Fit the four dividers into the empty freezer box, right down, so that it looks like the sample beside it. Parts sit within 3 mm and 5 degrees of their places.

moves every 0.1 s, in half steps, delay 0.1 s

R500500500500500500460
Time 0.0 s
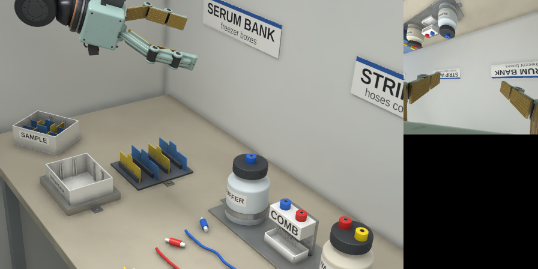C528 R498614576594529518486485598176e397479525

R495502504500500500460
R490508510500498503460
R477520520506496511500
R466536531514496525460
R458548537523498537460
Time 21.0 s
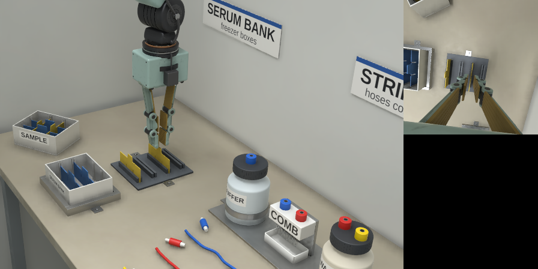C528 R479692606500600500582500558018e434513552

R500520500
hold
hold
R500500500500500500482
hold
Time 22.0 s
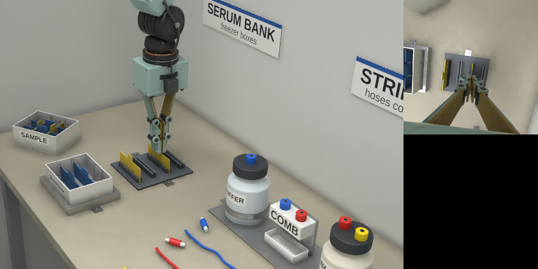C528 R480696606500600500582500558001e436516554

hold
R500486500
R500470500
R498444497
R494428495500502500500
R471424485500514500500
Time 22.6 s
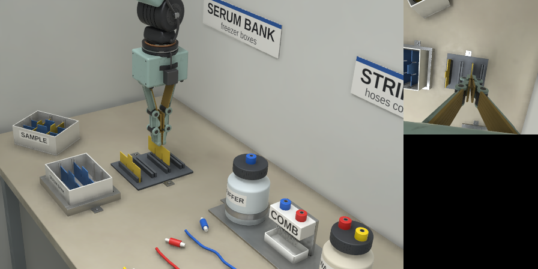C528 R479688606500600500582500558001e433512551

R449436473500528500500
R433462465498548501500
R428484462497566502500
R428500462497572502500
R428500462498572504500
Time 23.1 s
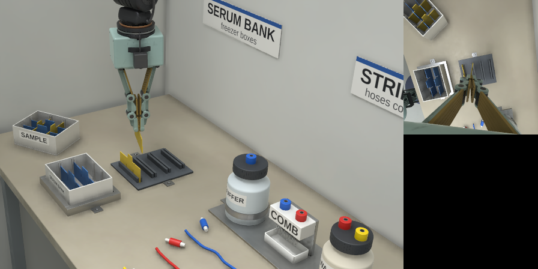C528 R465676597502600501598498520001e421498541

R428500462500572503500
R428500462498574504500
R428500462498574504500
R428500462498572504500
R427502460498572504500
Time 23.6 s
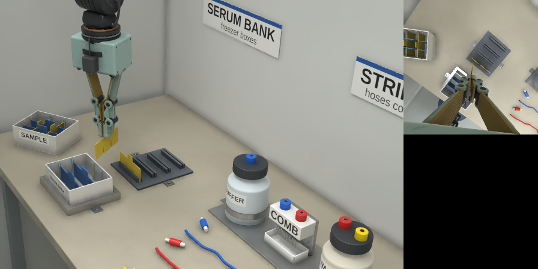C528 R445676587501600501588499453001e411491537

R430502461500568503500
R436508466500550503500
R447514473498530504500
R469518483
R490520493
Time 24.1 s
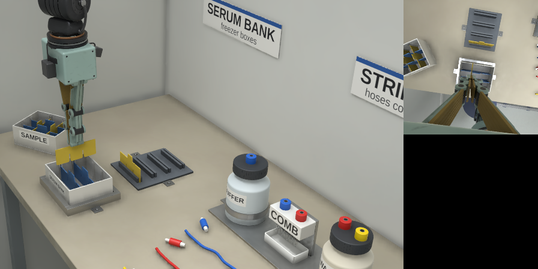C528 R429678578501600500558500419001e403486535

R500512500498500501500
hold
hold
hold
R500508500
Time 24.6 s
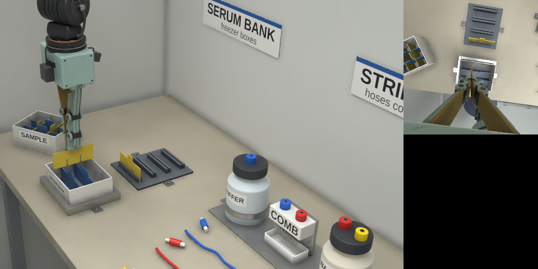C528 R428680577500600500558499419001e404488537

R500516500
R500522503
R498524501
R500528500
R500532500503500500500
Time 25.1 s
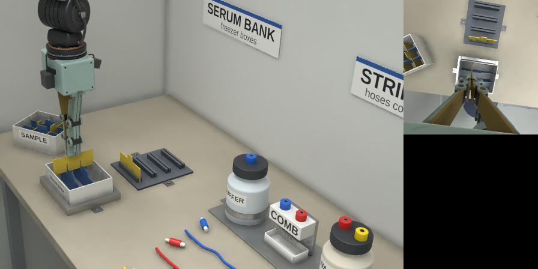C528 R428685577500600499558499419001e406491541

R500534500
R500536500
R499534498
R500530500
R500520500
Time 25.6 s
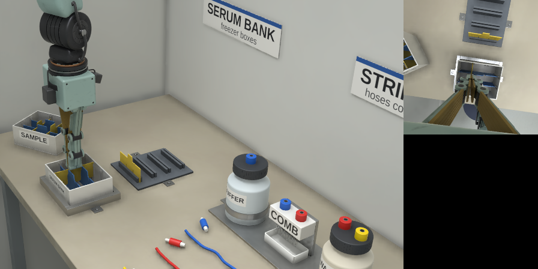C528 R428695577500600500558500419001e410497547

R500514500
hold
hold
hold
R500500500
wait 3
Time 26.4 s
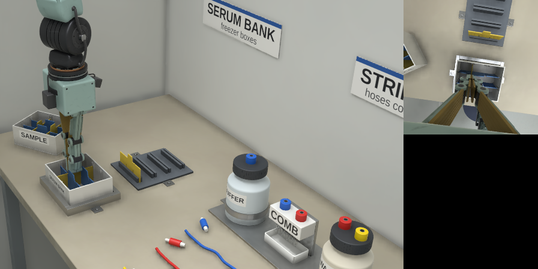C528 R428697577500600500558500419001e412499550

R500500500500500500512
hold
hold
hold
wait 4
R500484500
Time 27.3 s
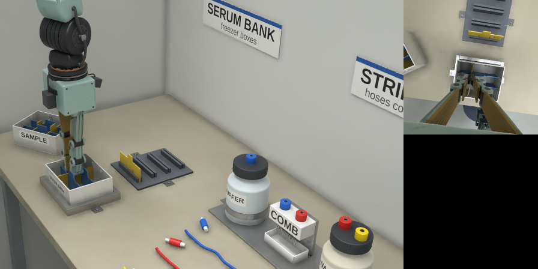C528 R428697577500600500558500419018e412499550

R503464500
R507444502500494500500
R515440506500484500500
R528452514498462501500
R544472522500440500500
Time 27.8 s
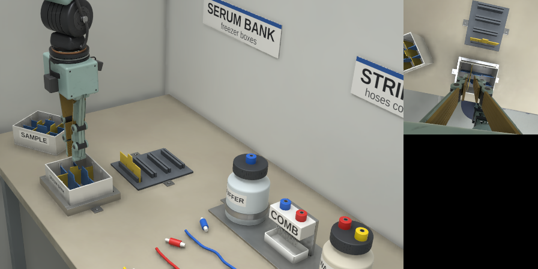C528 R430685578500600501565500424018e408492541

R552492526500428500500
R554498524499426498500
R555500526499426498500
R555500526499426498500
R555500523502426499500
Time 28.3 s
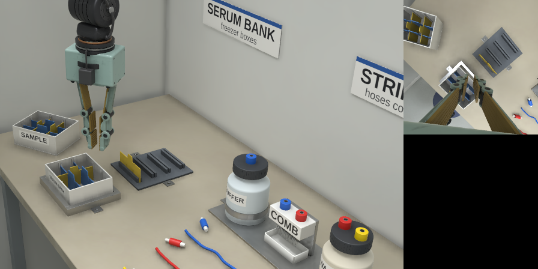C528 R444683585499600500598501481018e413493540

R554502524502426499500
R554504524502426499500
R551506524500430497500
R545522519502442496500
R531536514503460498500
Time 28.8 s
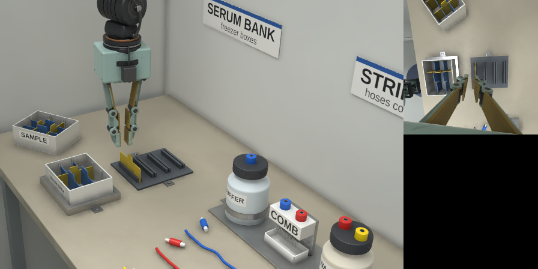C528 R458684592499600499589501546018e420498543

R518534507502480499500
R506524501500494497500
R500510500
R498504501
hold
